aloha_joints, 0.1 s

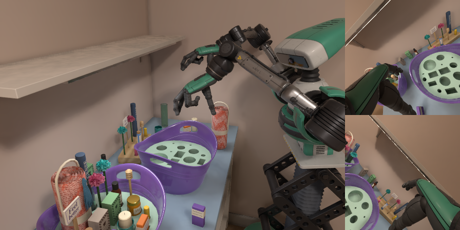R joints 152 30 -106 107 83 -67 68, 497 -4 449, 38 -1 -92, 90 22 37, 96, tips 15 -12 123, 24 105 124, 6 106 125, -10 40 66, -22 39 60. L joints 140 69 -100 110 91 -85 41, 479 276 379, 0 0 -100, -100 0 0, 96, tips 15 12 123, 24 -105 124, 6 -106 125, -10 -40 66, -22 -39 60. Torso joints 250. Base. Camera 429 1073 684, 15 -92 -37, -99 -15 -2
[2.437, 1.198, -1.743, 1.914, 1.580, -1.486, 0.714, 1.00, 0.015, 0.012, 0.123, 0.024, -0.105, 0.124, 0.006, -0.106, 0.125, -0.010, -0.040, 0.066, -0.022, -0.039, 0.060, 2.650, 0.525, -1.849, 1.867, 1.450, -1.165, 1.179, 1.00, 0.015, -0.012, 0.123, 0.024, 0.105, 0.124, 0.006, 0.106, 0.125, -0.010, 0.040, 0.066, -0.022, 0.039, 0.060, 0.250, 0.000, 0.000, 0.000]

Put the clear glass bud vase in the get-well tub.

[2.437, 1.198, -1.743, 1.914, 1.580, -1.486, 0.714, 1.00, 0.015, 0.012, 0.123, 0.024, -0.106, 0.124, 0.005, -0.106, 0.125, -0.010, -0.040, 0.067, -0.021, -0.039, 0.060, 2.649, 0.525, -1.838, 1.883, 1.556, -1.269, 1.269, 1.00, 0.015, -0.012, 0.123, 0.023, 0.106, 0.124, 0.006, 0.106, 0.125, -0.010, 0.040, 0.066, -0.021, 0.039, 0.060, 0.250, 0.000, 0.000, 0.000]
